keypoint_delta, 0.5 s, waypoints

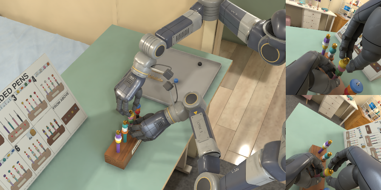R -42 955 904, 0 100 1, -73 1 -68, 17, tips 14 31 124, 24 62 125, 7 63 126, -10 40 66, -22 40 59. L -38 1026 899, -69 58 44, 54 0 84, 6, tips 16 -37 124, 22 -58 125, 4 -59 126, -12 -53 122, -27 -55 109. Base. Camera 1111, 0 70 72, 100 0 0

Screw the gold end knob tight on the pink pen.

R499500501472500498525499496t501505500i500496500m500493500r500500500 L500500500496499495502499506t501487495i499510496m500504499r500500500l500499500 B500500500
